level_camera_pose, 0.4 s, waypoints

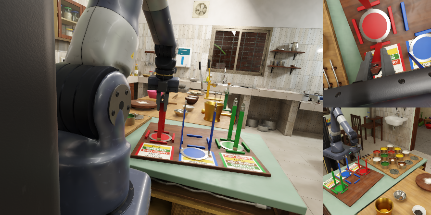R 15 158 718, 1 99 17, 99 1 -12, 16. Base. Camera 316, 2 22 98, 100 -9 0
R504540429501599517599501488016 B500500500

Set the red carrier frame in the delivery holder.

R504540430501599516599501488037
